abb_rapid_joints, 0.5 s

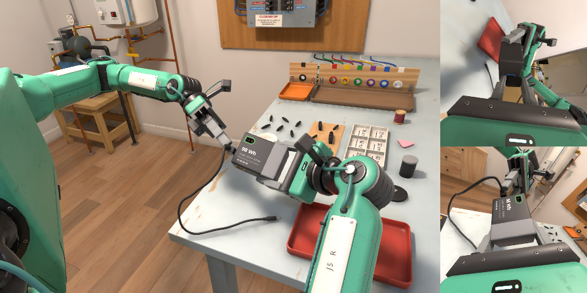R joints 38 26 -25 100 -73 81 -91, 555 -59 139, -18 94 -29, 75 32 58, 75. L joints 75 51 -81 122 -68 29 24, 496 18 168, 8 -93 -37, -50 -36 79, 34. Torso joints 520. Camera 245 -489 527, 35 77 -54, 88 -47 -10
T_ROB_R: MoveAbsJ [37.6,25.8,-25.5,99.8,-73.5,81.3,-91.4], vmax, fine, tool0;
T_ROB_R: g_MoveTo 74.9;
T_ROB_L: MoveAbsJ [75.0,51.3,-81.1,121.6,-67.9,28.6,23.6], vmax, fine, tool0;
T_ROB_L: g_MoveTo 34.1;
Set_torso [520.2];

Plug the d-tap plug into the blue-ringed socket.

T_ROB_R: MoveAbsJ [37.3,25.4,-25.6,100.3,-73.4,80.6,-90.7], vmax, fine, tool0;
T_ROB_R: g_MoveTo 64.9;
T_ROB_L: MoveAbsJ [72.1,49.0,-79.4,119.6,-66.5,27.4,18.7], vmax, fine, tool0;
T_ROB_L: g_MoveTo 23.7;
